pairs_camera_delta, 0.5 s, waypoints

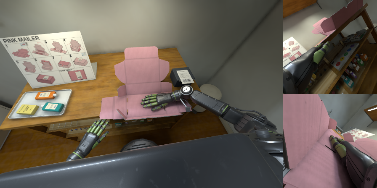R 89 92 666, -45 55 71, -88 -14 -45, 30, tips 55 104 74, 27 144 96, 5 154 101, -17 146 96, -39 123 85. L -233 250 594, 22 7 97, -36 93 2, 30, tips 56 -104 75, 27 -144 97, 4 -153 102, -18 -145 97, -39 -121 88. Base. Head -9 57. Camera 1353, 0 -54 -84

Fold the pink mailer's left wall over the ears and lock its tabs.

R: position x=+1 y=+7 z=+7 rotation rx=+0.6 ry=+0.5 rz=-0.4 grip=-2 thumb thumb_x=+2 thumb_y=-1 thumb_z=+1 index index_x=+0 index_y=-3 index_z=+1 middle middle_x=+0 middle_y=-4 middle_z=+4 ring ring_x=+0 ring_y=-1 ring_z=+2 little little_x=+0 little_y=-1 little_z=+1 | L: position x=-16 y=-41 z=-30 rotation rx=-0.8 ry=+7.6 rz=+12.9 grip=+1 thumb thumb_x=+0 thumb_y=+0 thumb_z=-1 index index_x=+0 index_y=+0 index_z=+0 middle middle_x=+0 middle_y=+0 middle_z=+0 little little_x=+0 little_y=-2 little_z=-3 | base forward=+0 left=+0 turn_left=+0.0 | head pan=+0.1 tilt=+0.0
